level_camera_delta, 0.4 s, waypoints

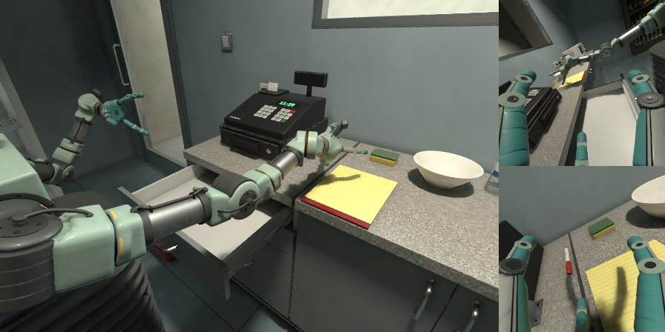R 316 388 827, 68 34 65, 20 77 -61, 142, tips 0 -82 147, 71 41 147, -71 41 147. L -419 275 879, 88 7 -46, -46 -5 -89, 142, tips 0 82 147, 71 -41 147, -71 -41 147. Camera 1372, -1 48 88, 100 3 0

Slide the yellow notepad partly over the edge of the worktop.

R501501499500500501500t500500500i500500500m500500500 L500500499500500500500
